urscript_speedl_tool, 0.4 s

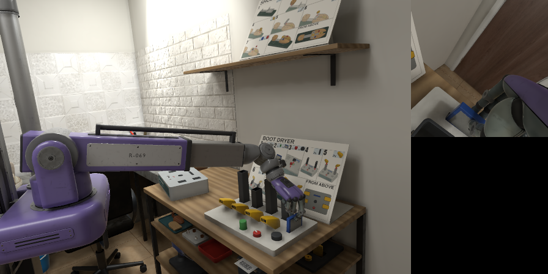R 260 458 856, 0 100 0, 60 0 -80, 7, tips 15 38 122, 23 60 122, 6 60 123, -8 28 68, -16 30 59. Camera 529, -2 19 98, 100 9 0

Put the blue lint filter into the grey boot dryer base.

speedl(in_tool([-0.001, -0.062, -0.180, -0.02, 0.02, -0.18]), a=5)
rq_move(255)
set_thumb([0.000, 0.000, 0.000])
set_index([0.000, 0.000, 0.000])
set_middle([0.000, 0.000, 0.000])
set_ring([0.000, 0.002, -0.007])
set_little([-0.001, 0.002, -0.004])
